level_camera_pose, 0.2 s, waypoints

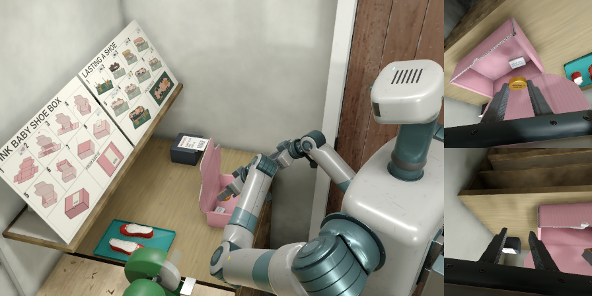R 112 1172 1344, -64 68 36, -49 0 -87, 50. L -31 1159 1179, -48 79 38, -65 -3 -76, 42. Base. Camera 2159, -2 63 78, 100 4 0
R528793586436568536451500413050 L492790545452579538435497424042 B500500500

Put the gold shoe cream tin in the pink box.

R528793586437569536450500413050 L495792560455580540432498427036
